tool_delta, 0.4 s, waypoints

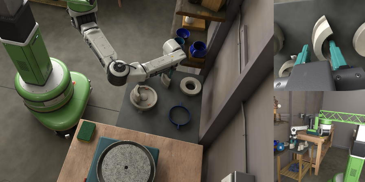R 232 1200 900, 0 100 0, 99 0 -11, 46. Base. Camera 1266, 4 84 54, 100 -5 0

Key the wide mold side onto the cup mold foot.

R500501517500500500500 B500500500
